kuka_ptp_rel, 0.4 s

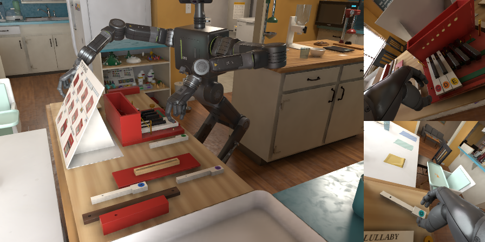R joints 107 29 -122 68 73 -54 89, 687 -244 920, 10 14 -99, 82 -58 0, 33, tips 15 23 124, 23 71 126, 6 71 126, -10 40 66, -21 39 60. L joints 121 77 -123 114 70 -51 39, 476 358 936, 1 1 -100, -99 10 -1, 31, tips 15 -24 124, 23 -70 126, 6 -69 125, -10 -40 66, -21 -39 59. Torso joints 263. Base. Camera 1155 1173 1416, -59 -69 -42, -76 65 1

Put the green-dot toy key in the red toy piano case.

R: GRIP(33.3)
L: PTP_REL {A1 -3.92, A2 0.37, A3 3.05, A4 -12.68, A5 30.24, A6 3.45, A7 -49.35}
